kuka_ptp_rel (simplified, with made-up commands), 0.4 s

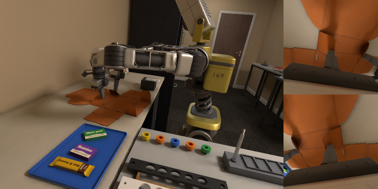R joints 90 16 -103 71 -78 67 -127, 522 -19 915, 0 22 -98, 0 -98 -22, 0. L joints 92 33 -106 79 -75 67 -139, 522 136 916, 0 -23 -97, -1 -97 23, 0. Torso joints 430. Base. Camera 7 909 1277, 31 -89 -34, -93 -36 9

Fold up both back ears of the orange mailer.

R: PTP_REL {A1 7.48, A2 10.41, A3 -2.51, A4 20.58, A5 -2.27, A6 4.05, A7 10.56}
L: PTP_REL {A1 8.44, A2 10.96, A3 -4.04, A4 17.89, A5 -3.61, A6 4.37, A7 7.50}
L: GRIP(0.3)
